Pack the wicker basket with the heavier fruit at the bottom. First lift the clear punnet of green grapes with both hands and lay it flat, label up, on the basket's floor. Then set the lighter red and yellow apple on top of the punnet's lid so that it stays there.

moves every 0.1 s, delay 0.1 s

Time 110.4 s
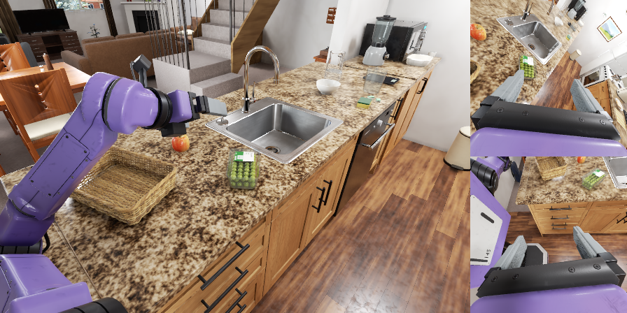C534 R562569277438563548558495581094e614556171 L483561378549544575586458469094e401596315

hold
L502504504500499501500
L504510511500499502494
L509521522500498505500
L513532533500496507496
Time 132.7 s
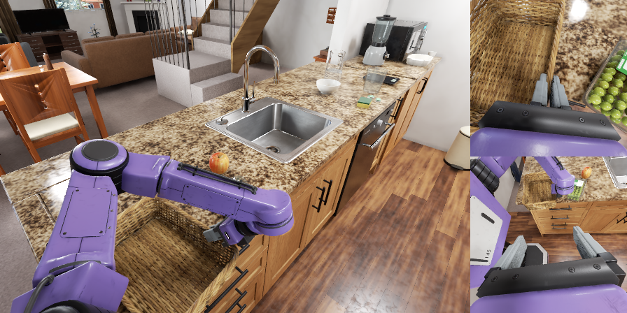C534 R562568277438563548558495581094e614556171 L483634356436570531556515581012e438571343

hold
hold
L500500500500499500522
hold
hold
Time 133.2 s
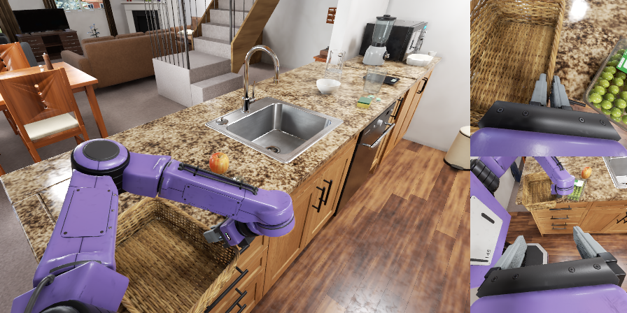C534 R562568277438563548558495581094e614556171 L484634356436570531556515582034e439571343

hold
L501495499
L502488499
L505475499500501500500e504479498
L508462501499501499500e503467495
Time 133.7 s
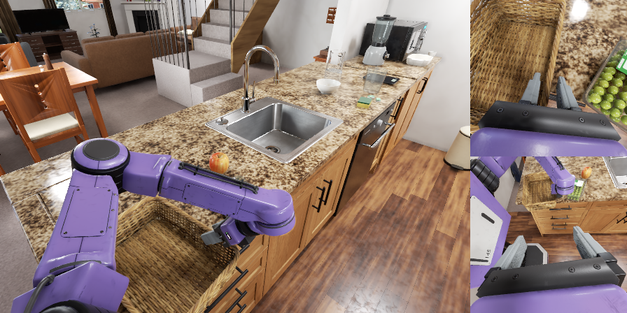C534 R562568277438563548558495581094e614556171 L484632355436570530555515582034e439569342

R497503504500501500497 L509460510497503495503e496468492
R493510512499503500500 L507468525494505490500e482480490
R485520524498505499494 L505480538492508485500
R477530538497508498500 L502490548490509482500
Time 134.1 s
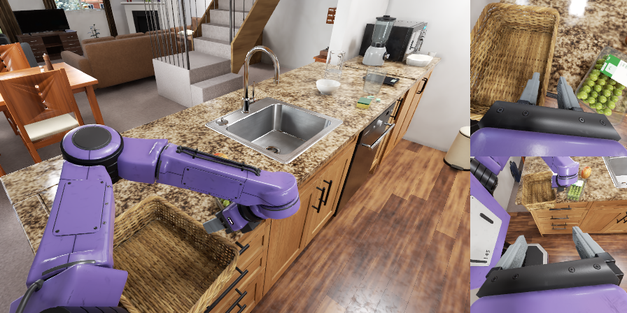C534 R561570279439563548559495581085e614555174 L486622359441575530559515579037e435562341

R471538549497510498494 L501495552489510480500
R468543555497511498500 L501497553489510480500
R467544556497512498493 L502497552490510480503
R467545555496512498500 L502497551490510480500
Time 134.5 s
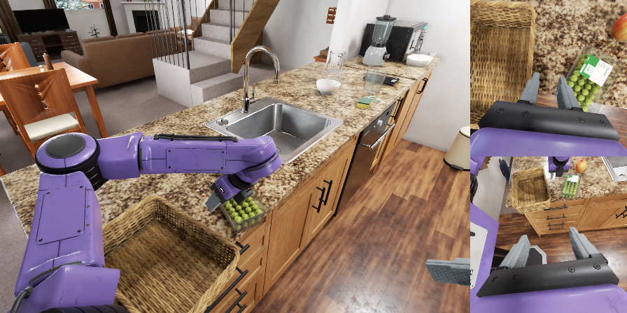C534 R553581292445566551567497575072e614550188 L487620374460588525569511571037e428568338

R467545555497512498494 L502498551490510480500
R466545556497512499500e472477567 L501500551490510479500
R466545557497512498494e465478569 L501502552490511479503
R466545557497512498500e457480569 L502503551490510479500
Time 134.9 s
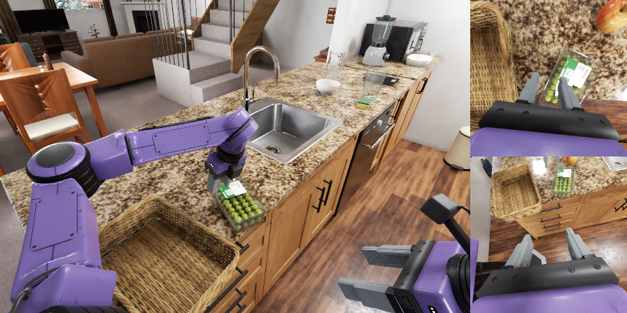C534 R543595310453569555575499566060e607543209 L488619390482597517578503563043e426570338

R467545556497512498494e452485568 L502505551490510480500
R468545556498512499500 L502506550490510480500
R469544556499512500497 L502508550490510480500
R470544556501511500500 L502510550490510480500
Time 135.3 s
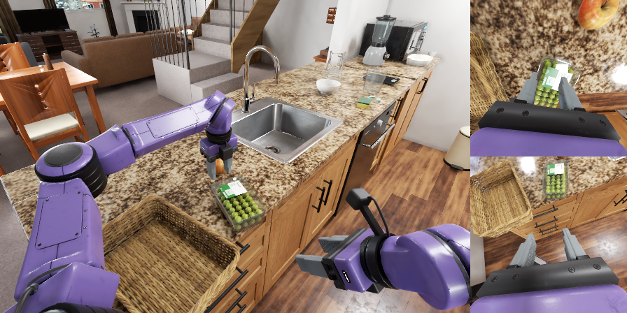C534 R533609327461572557583500556051e593540230 L488621405504600507584493554043e431570340

R475537547502508501500 L502509541492508483503
R484524531e480519530 L502506527496506488500
Re503524514
R498502504e519529505
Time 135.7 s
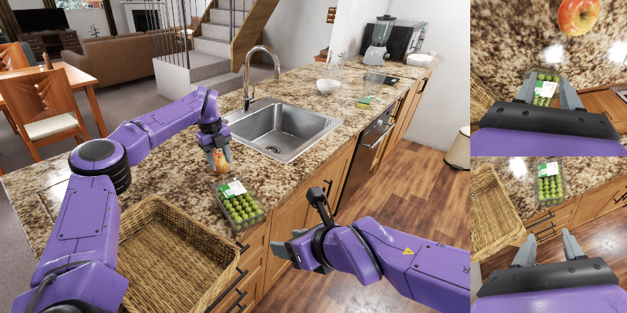C534 R526620340465572560587500550051e584546240 L489623417521598497586483548046e441571342

Re525535502
Re526540501
Re525544500 L500501501
Re522548500
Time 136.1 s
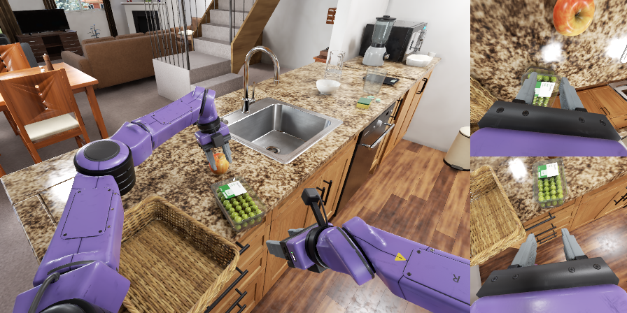C534 R525620341465571561587500550051e591557242 L489623418522597497586482548046e440572344

R500503505501501500500e516549502 L500501502499500500500
R494513518504503501500e501547511 L501501507498501497500
R487525533506504503500 L501502511497502495500
R480535546509504505500 L500502512
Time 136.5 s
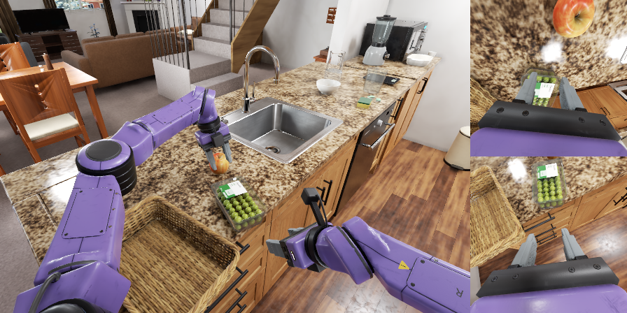C534 R525622343466570563588500548051e593571245 L489623419523597496586481547046e444572344

R477538551510504506500 L500503509498502497500
R480534545510503505500 L500501504
R484527534508503504500
R491516520506502502500
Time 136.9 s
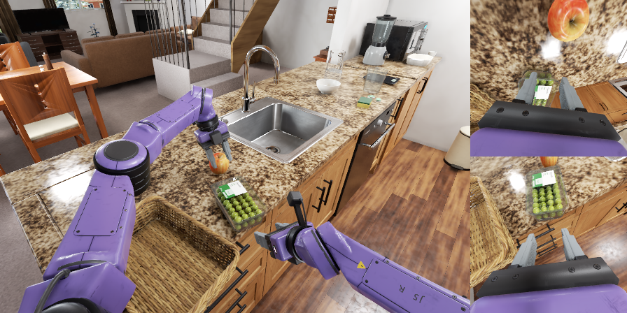C534 R519633357465562570589500545051e584583251 L489624421526596494586479546046e448573344

R495508510
hold
hold
hold
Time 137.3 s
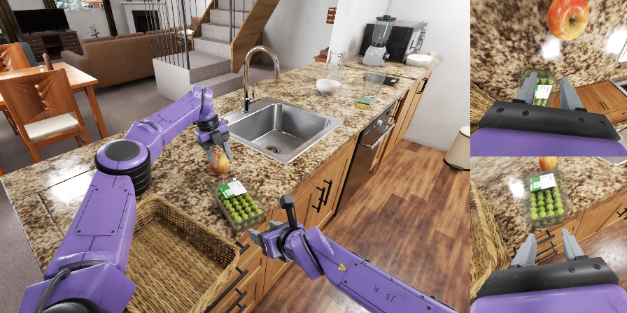C534 R517636361465559573590500544051e581586253 L489624421526596494586479546046e448573345

hold
hold
L500501500
R498503503 L500507500
R497507507 L501517499
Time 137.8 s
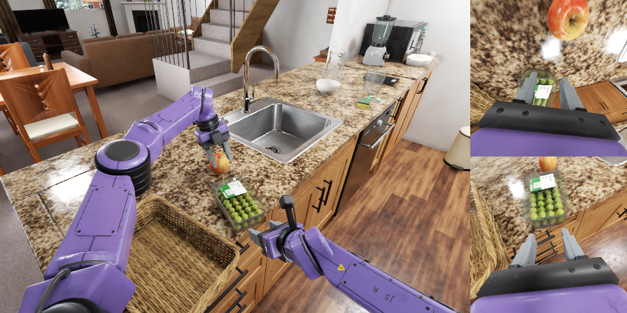C534 R517636362465559573590500544051e581586253 L489624421526596494586479546046e448573345

R494513513 L501530498
R492517517 L502541498
R491516520 L503544495
R490514520 L504540492
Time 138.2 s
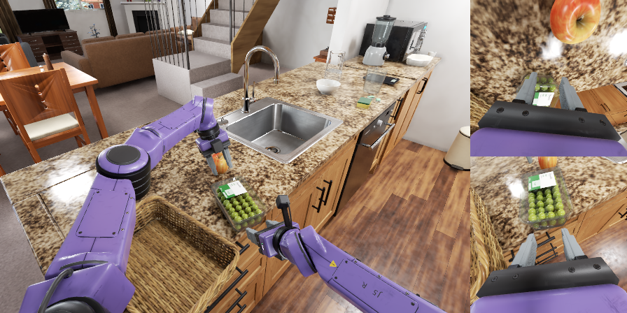C534 R515640366465559573590500544051e575589255 L490635420526596493586480546046e447577345

R491509518 L505529489
R493505515 L505518488
R495502511 L505509490
R497501507 L504503493
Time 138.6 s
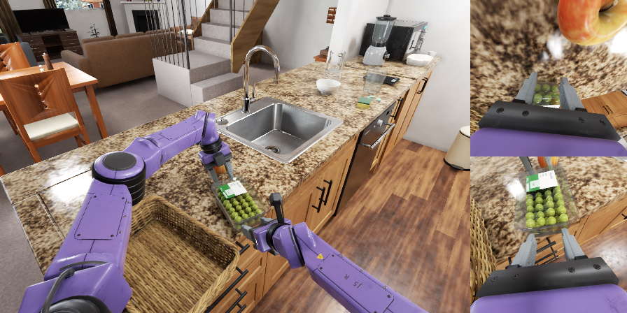C534 R512643371465559573590500544051e568592257 L491642417526596494586479546046e443579344

R498500504 L503501496
R499499503
hold
hold
hold
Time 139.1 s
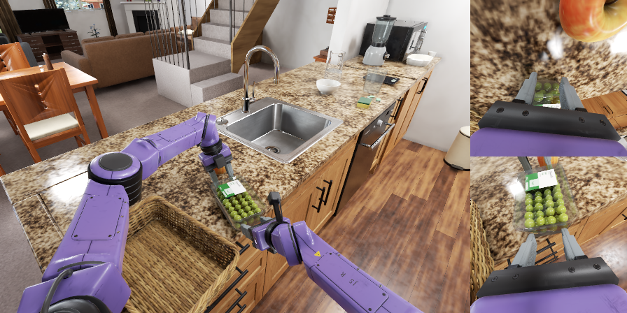C534 R512643372465560572590500544051e566593258 L491643417526596494586479546046e443579344

R498495502 L502497497
R498492502 L502494497
R498487502 L502489497
R498484502 L503486497
R499484502 L503485496
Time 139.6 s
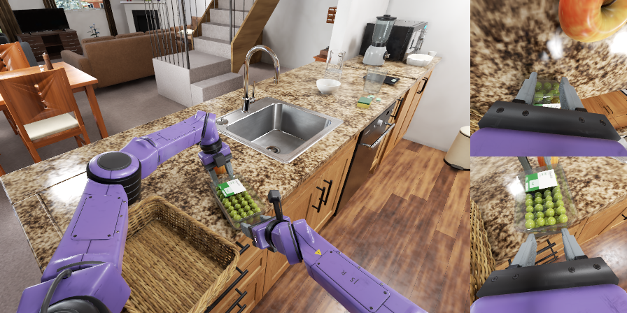C534 R512641372465560572590500544051e567591257 L491640417526596494586479546046e442578344

R499486502 L503487496
R499490502
L503495497
hold
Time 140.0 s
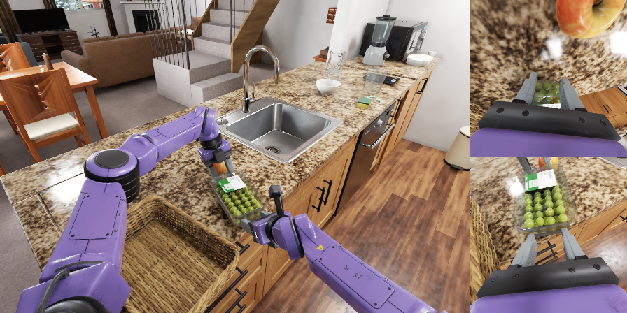C534 R512638372465560572590500544051e568589258 L491637417526596494586479546046e442577344

hold
hold
R498489502 L503490497
R498479502 L503480497
R498464502 L503465497
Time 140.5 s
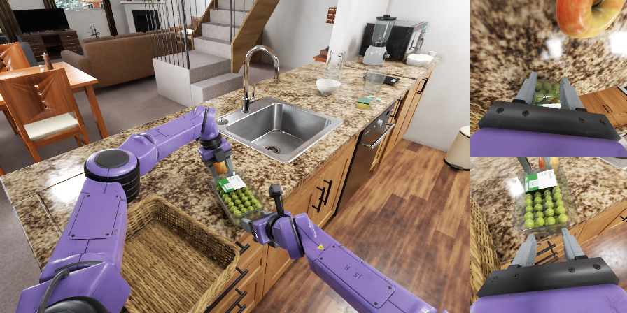C534 R512637372465560572590500544051e568588257 L491636417526596494586479546046e442576344

R497453500500500500500 L502454495
R492448495499499500500 L494449489500498500500
R485450489497497499500 L484452481500496500500
R477462481496494498500 L471464470500493500500
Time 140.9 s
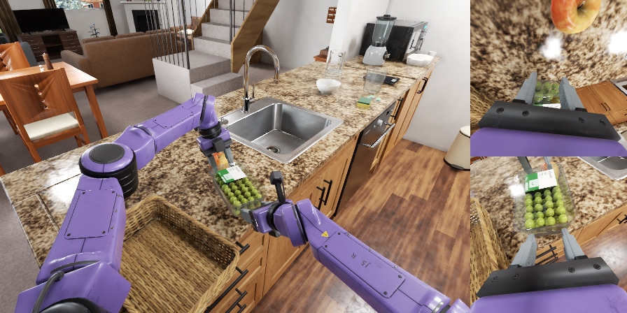C534 R511624371465561571590500544051e570581257 L490624416526596495586480546046e438572342

R469476474496491498500 L460478462499491499500
R464487469496490497500 L453489456499489499500
R463493468495489497500 L451495453498489499500
R463495467495489497500 L452497452499488499500
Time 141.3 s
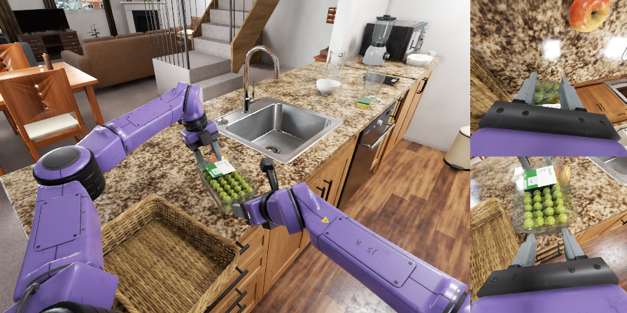C534 R503617363461565565585500552051e571575257 L478617406526596498582479554046e419575334

R464496466495489497500 L453498451499488499500
R464497465496489497500 L454499450499488500500
R465497465496489497500 L455499449498489500500e459531453
R465498465496489497500 L456500448498489500500e464529451
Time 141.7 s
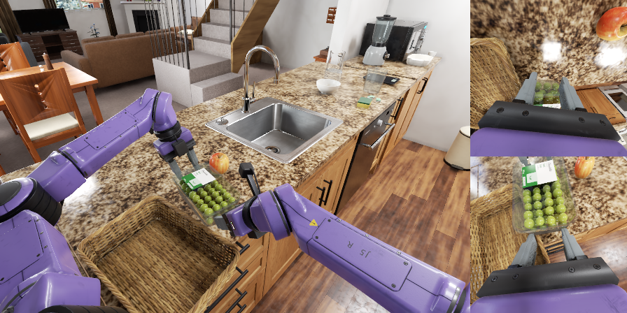C534 R493616352456571556579500562051e571572257 L463616393527596501575479563045e404585321

R466498464496489497500 L457500447498489500500e467525448
R467499464496489497500 L458500447499488500500
R468499463497489497500 L459500446499489500500
R468499463497489497500 L460500446499489500500
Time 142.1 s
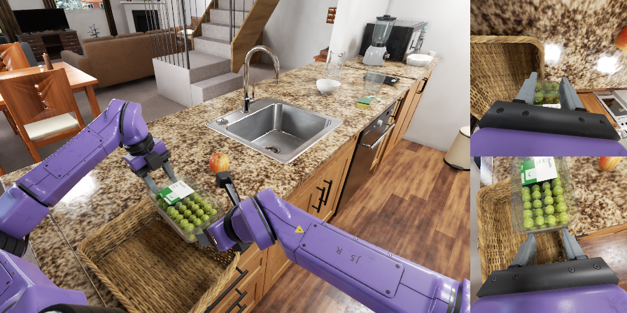C534 R484616341453575547571500571051e569570257 L449617378527596504567479571046e394593305

R469499465497490497500 L462501447498489500500
R473499470498491498500 L468501454498491500500
R478499476498493498500 L476500463498492500500
R485499485 L486500476
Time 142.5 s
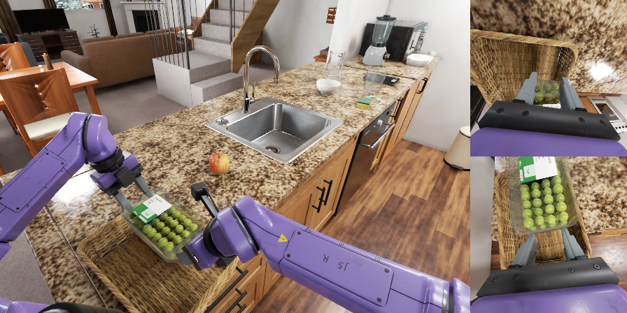C534 R476616331452578539563500578051e568568257 L437617364526596506559479578046e390597289

L495500486
hold
L502500496
hold
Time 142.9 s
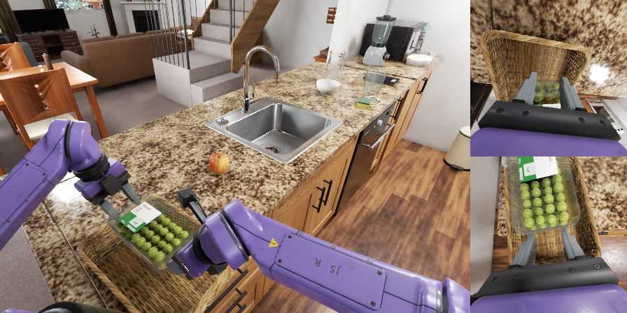C534 R473617328452580537561500580051e567568257 L434617360525596507557479580046e389598285

hold
hold
R498506501 L503507497500500499500
R498515502e499505501 L503517497
R498529501 L503531497
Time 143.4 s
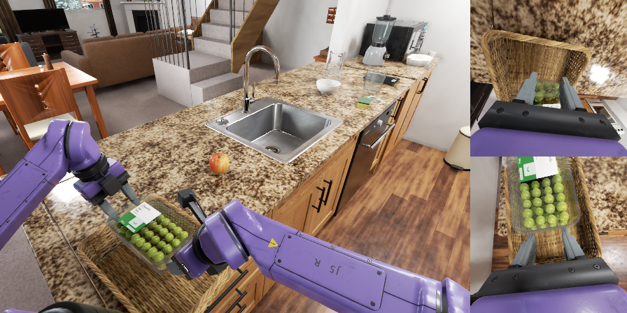C534 R473617328452580536560500580051e567568257 L434618359526596507557479580046e389598285

R497540501 L503541498
R497546501 L503547498
R497547501 L503548498
R498539501e499527502 L504540497
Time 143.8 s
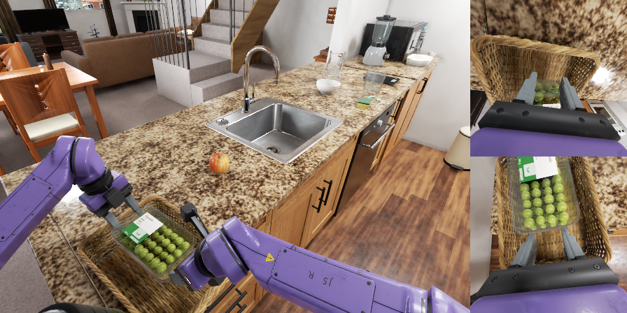C534 R473629328452580536560500580051e566574258 L433630360526596507557479580046e390604281

R498529501e500526502 L504530497
R498519501 L504520497
R498512501 L503514497
hold
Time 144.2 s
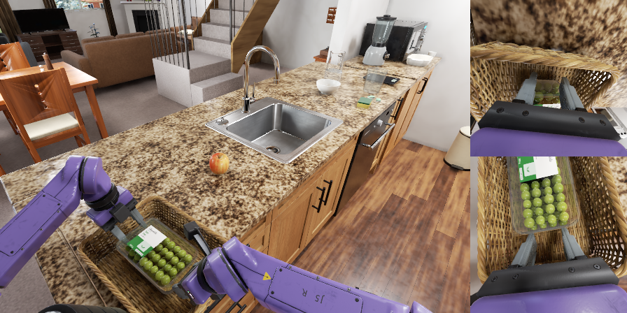C534 R473639328452580536560500580051e566580259 L434639360526596507557479580046e391607279

hold
R497500501
hold
hold
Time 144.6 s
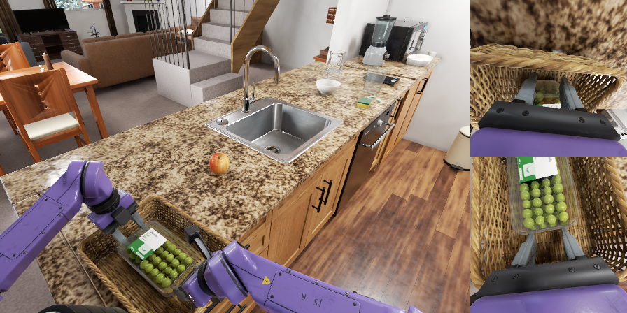C534 R473640328452580537560500580051e566581259 L434641360526596507557479580046e391607279

R499498499 L501500499
R502495497 L499498501
R507481493 L496486503
R515466489 L494471504
R522452486 L494454504
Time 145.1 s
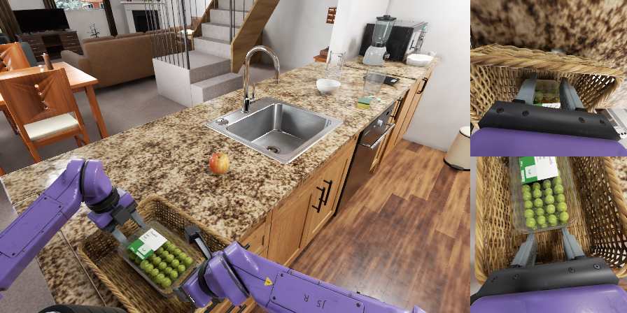C534 R475636326451579537561500579051e569579258 L433638360526596507557479580046e391606280

R528447483501501501500 L499444503500500501500
R539453481501504501500 L513446500501500506500
R552462480501507501500 L529456496502500513497
R564472479501509501500 L545471493504500519500
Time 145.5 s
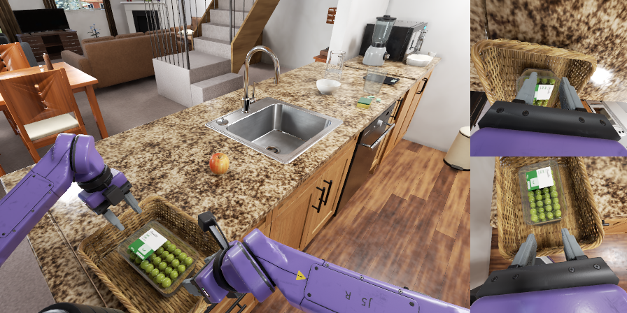C534 R485622321452578540563500577051e581571253 L435622361522597507557481580043e390599286

R571479479501510501500 L555483491505500523500
R574483478502511502500 L560491490506501524500
R574485478502512502500 L561495490506501525497
R574485479502512501500 L561498490506501525500
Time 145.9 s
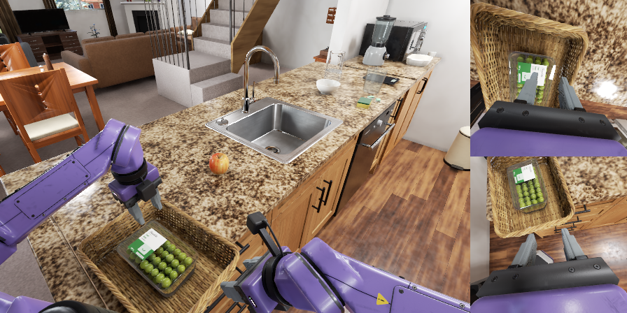C534 R506615315455576547571499570051e598567239 L451617358497599513561492579040e392590300

R574485479501512501500 L561500490506501525500
R575485479501512501500 L561502490506501525500
R574486479501512502500 L561505490506501524495
R565488481501510501500 L555507490505500520500
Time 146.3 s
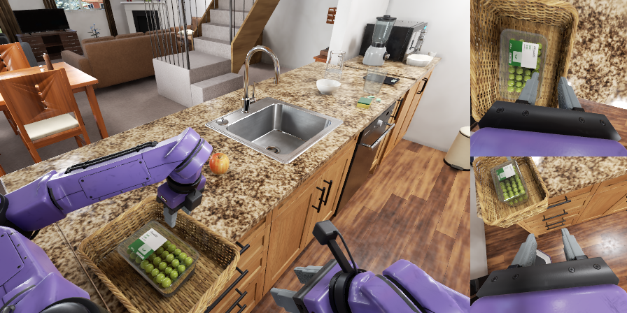C534 R529611309460575554580499560051e611566221 L470618355471594519562504578035e406580323

R555490484501508501500 L547507491504500516500
R545491486501507500500 L538507493503500514500
R544491487501507501500 L532505495503501513500
R551489485501508501500 L529505495503500513500
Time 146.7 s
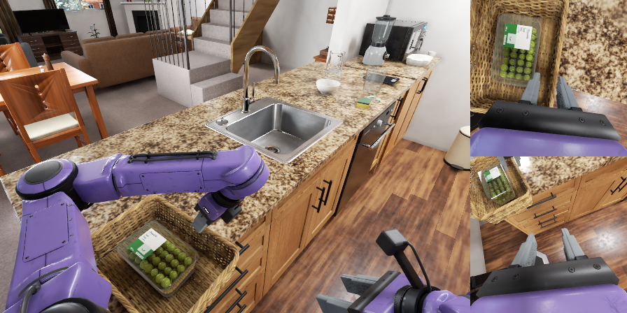C534 R544608305464573558585499553051e617567207 L483620353455587522561511578035e424575337

R562488482502510501500 L526504496503500511500
R570486480502511501500 L519503496502500508500
R570486480502511501500
R559488483501510501500
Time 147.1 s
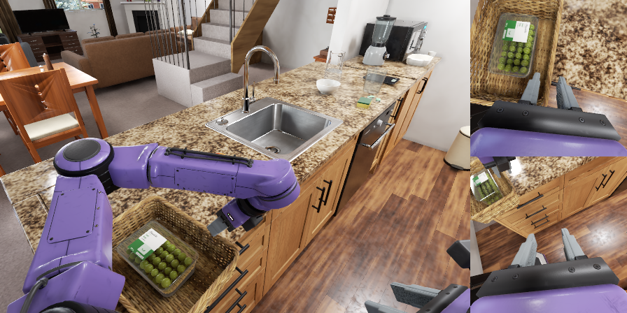C534 R564604299469571563590499544051e619569190 L490621352446581524560516579035e435569342

R544491487501507501500
R527494492 L499500501
L500500501
R506499499500501500500
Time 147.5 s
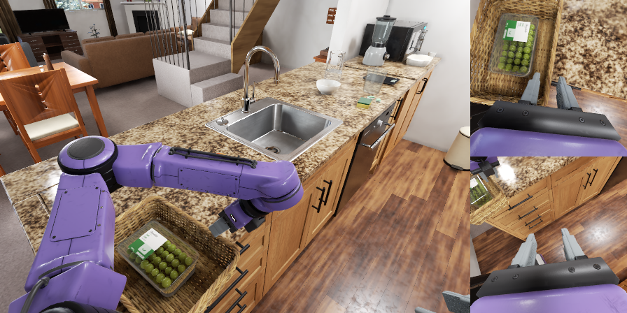C534 R575602296473570565592500539051e620570181 L490621352447581524560516579035e436569342

hold
hold
hold
L498506501
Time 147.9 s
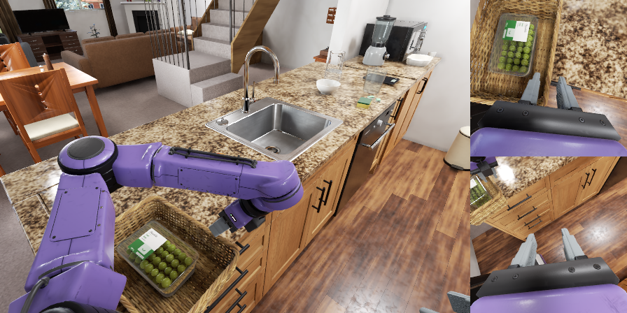C534 R576601296473571566592500538051e620570181 L490621352447581524560516578035e436569342

L496513501e497503499
L493524503e493506499
L490533504500501500500e493510499
L488535505e490509498
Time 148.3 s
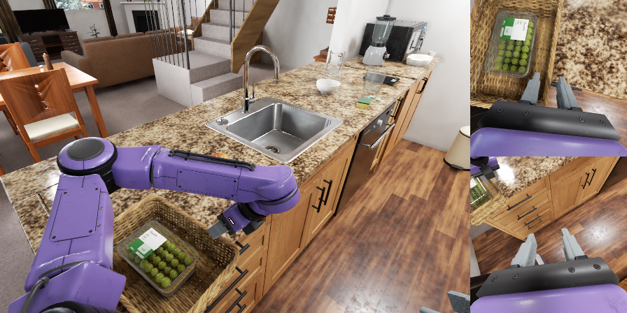C534 R576601296473571566592500538051e619570181 L488626353446581525560516578035e435570341

L486532505
L488524504
L491516503
L494509502
